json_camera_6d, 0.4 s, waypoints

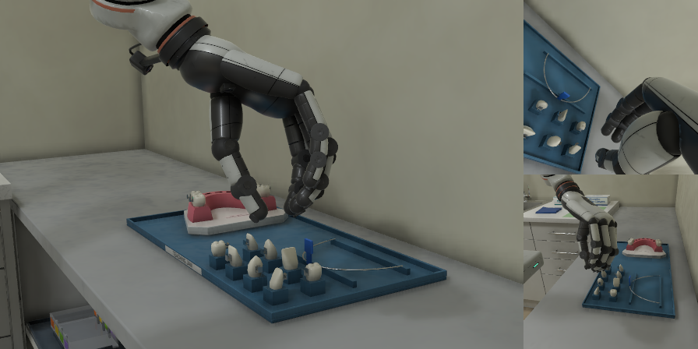R 16 31 770, 16 98 -11, 96 -12 27, 21, tips 21 45 177, 30 88 178, 6 87 178, -18 89 173, -40 92 155. Base. Camera 1159, -2 -98 -19
{"arm": {"position": [0.016, 0.031, 0.770], "rotation": [-0.249, 0.143, 0.958, 0.956, -0.123, 0.267], "gripper": 0.021, "thumb": [0.021, 0.045, 0.177], "index": [0.030, 0.088, 0.178], "middle": [0.006, 0.087, 0.178], "ring": [-0.018, 0.089, 0.173], "little": [-0.040, 0.092, 0.155]}, "base": [0.000, 0.000, 0.000]}

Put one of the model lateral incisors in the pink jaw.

{"arm": {"position": [0.018, 0.087, 0.779], "rotation": [-0.239, 0.149, 0.960, 0.957, -0.129, 0.258], "gripper": 0.021, "thumb": [0.021, 0.045, 0.177], "index": [0.030, 0.088, 0.178], "middle": [0.006, 0.087, 0.178], "ring": [-0.018, 0.089, 0.173], "little": [-0.039, 0.093, 0.155]}, "base": [0.000, 0.000, 0.000]}
